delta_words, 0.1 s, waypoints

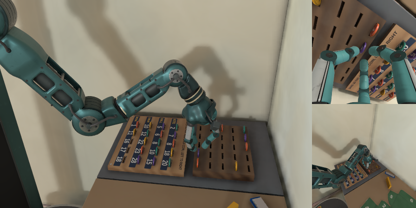R 107 563 747, -1 100 0, -99 -1 17, 23, tips 0 -20 153, 17 10 152, -17 10 152. Base. Camera 628, -2 49 87, 100 4 0

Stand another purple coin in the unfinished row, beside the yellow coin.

R left 1 tipaway 0 open 1t500499500i500500500m499500500 B500500500
